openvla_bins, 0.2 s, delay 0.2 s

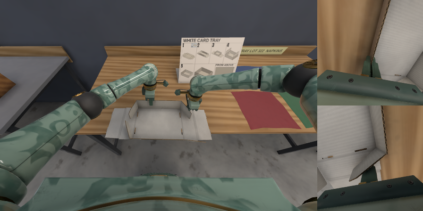R 177 27 641, -2 58 81, 1 -81 58, 0. L -46 -15 651, -1 68 73, -1 73 -68, 2. Base. Head 0 54. Camera 571, 0 -58 -81

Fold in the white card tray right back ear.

114 130 125 128 128 128 0 128 128 128 128 128 128 0 128 128 128 128 128
